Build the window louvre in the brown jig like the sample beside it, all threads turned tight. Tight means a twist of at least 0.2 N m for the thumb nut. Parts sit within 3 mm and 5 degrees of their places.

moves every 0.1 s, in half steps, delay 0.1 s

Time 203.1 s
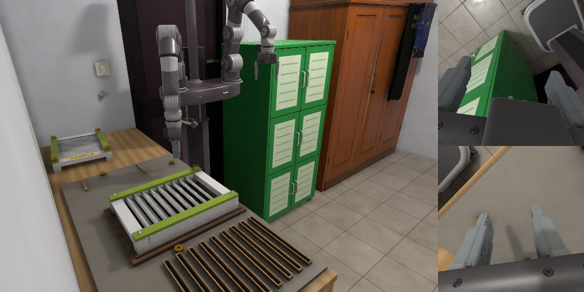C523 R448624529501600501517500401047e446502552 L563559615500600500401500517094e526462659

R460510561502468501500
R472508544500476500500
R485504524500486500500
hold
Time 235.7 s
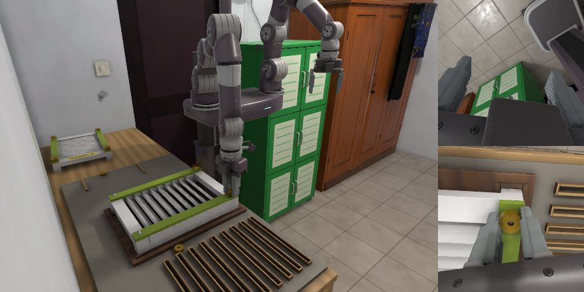C523 R507623445500600500568500427025e504498460 L607559527500600500402500518094e570463571

R502500504501616498500
R502500504500616500500
R502500504500616500500
R502500504500618500500
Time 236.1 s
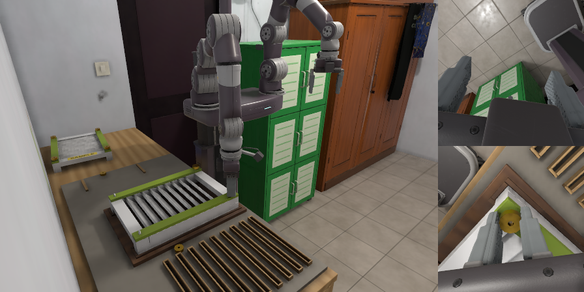C523 R507623445500600501475501403025e504498460 L607559527500600500402500518094e571463571

R503500503500618500500
R503500503500616500500
R502500501500590500500
R502500501500542500500
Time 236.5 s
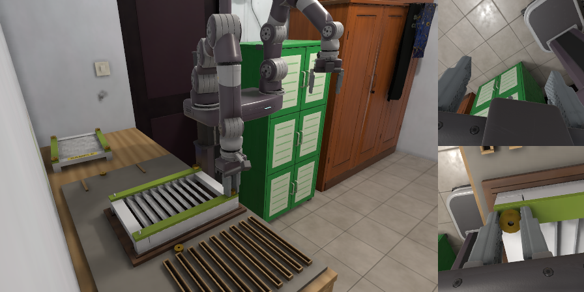C523 R507623445500600501412500452025e504498460 L607559527500600500402500518094e571463571

hold
hold
R502500501498500499510
R502500501498500499509
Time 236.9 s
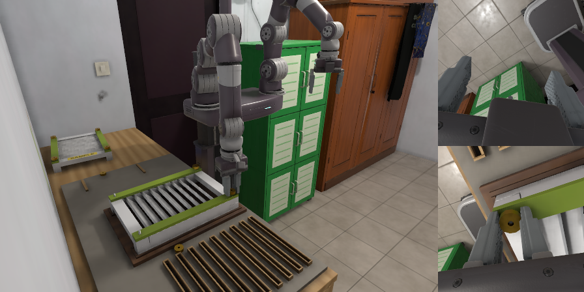C523 R507623445500600501410500457030e504498460 L607559527500600500402500518094e571463571

hold
hold
R499498502500490500500
R499496502500450500500
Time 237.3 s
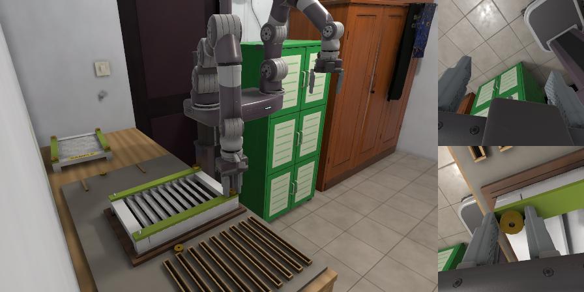C523 R508623445500600500410500456034e504498460 L608559527500600500402500518094e571463571

R499498502500406500500
R500498503500386500500
R500498503500384500500
R499498502500382500500
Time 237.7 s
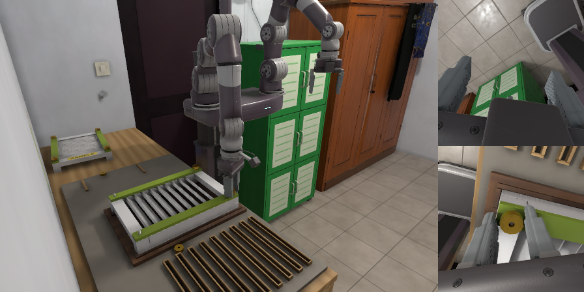C523 R508623445500600501460501408034e504498460 L608559527500600500402500518094e570463571

R499498502500382500500
R500498503500384500500
R500498503500384500500
R499498502500382500500
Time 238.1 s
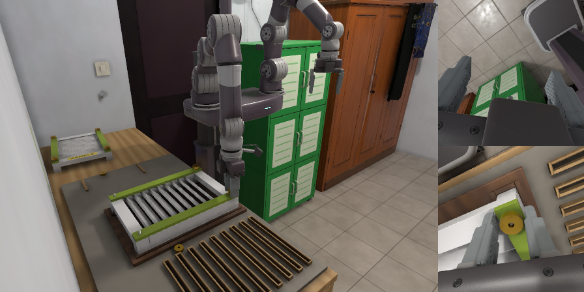C523 R508623445500600501547501412034e504498460 L608559527500600500402500518094e570463571

R499498502500382500500
R500498503500384500500
R500498503500384500500
R499498502500382500500
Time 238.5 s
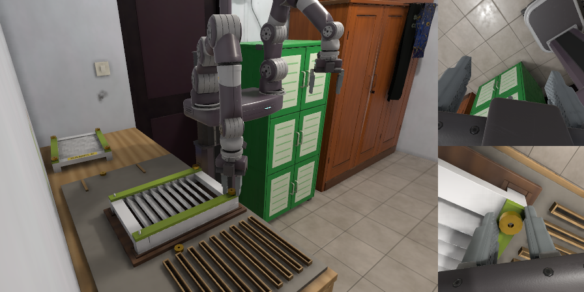C523 R508623445500600501598500482034e504498461 L608559527500600500402500518094e571463571

R499498502500382500500
R499498502500382500500
R499498502500384500500
R500498503500382500500
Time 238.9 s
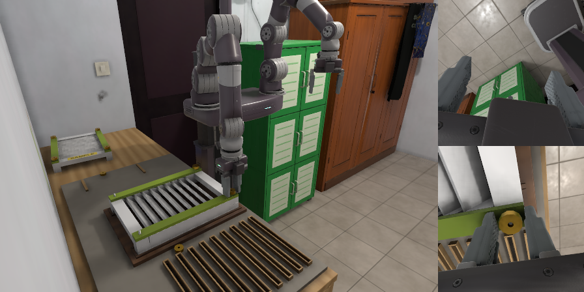C523 R508623445500600501575500566034e504498461 L608559527500600500402500518094e570463571

R500498503500382500500
R499498502500382500500
R499498502500382500500
R500500503500384500500
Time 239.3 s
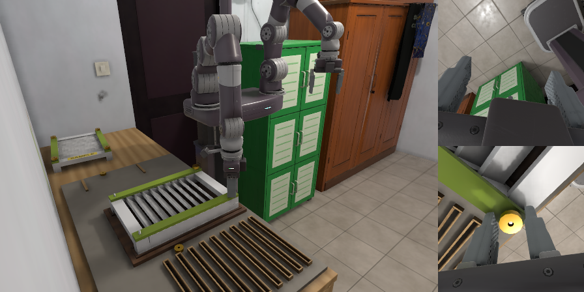C523 R508623445500600501494499600034e504498461 L608559527500600500402500518094e570463571

R500500503500384500500
R499498502498382499500
R497498503498382499500
R499498504500382500500e502498494 Le500502500
